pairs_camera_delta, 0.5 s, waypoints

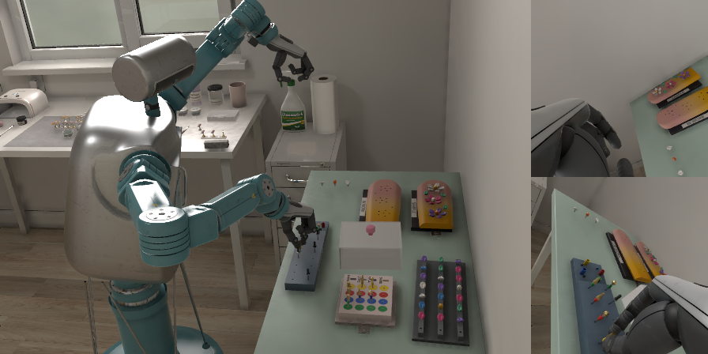R 85 156 1511, 14 87 48, 83 -37 42, 0, tips 15 37 124, 16 55 126, 7 44 73. L 78 -256 1690, 9 89 45, -99 12 -5, 8, tips 18 -31 106, 18 -63 108, 6 -43 74. Base. Camera 879, -9 -89 -45

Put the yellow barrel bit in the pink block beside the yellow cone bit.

R: position x=-1 y=-7 z=-4 rotation rx=+0.1 ry=+0.1 rz=+0.2 thumb thumb_x=+1 thumb_y=+4 thumb_z=-2 index index_x=+1 index_y=-4 index_z=-2 middle middle_x=+0 middle_y=+0 middle_z=-4 | L: grip=+1 index index_x=+1 index_y=+0 index_z=+0 middle middle_x=+0 middle_y=+0 middle_z=+0 | base forward=+0 left=-1 turn_left=+0.0
